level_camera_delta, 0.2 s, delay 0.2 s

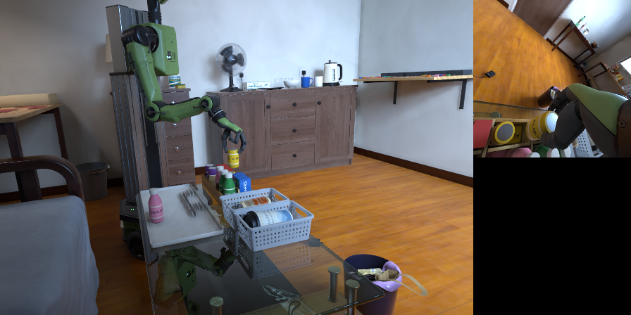R -27 289 1302, -7 98 -21, 98 3 -21, 41, tips 16 18 124, 24 73 125, 7 74 125, -10 43 56. Base. Camera 903, -1 24 97, 100 4 0

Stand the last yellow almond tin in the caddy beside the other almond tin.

R498515501502503499485t501514497i499492499m500493498r500499501 B500500500
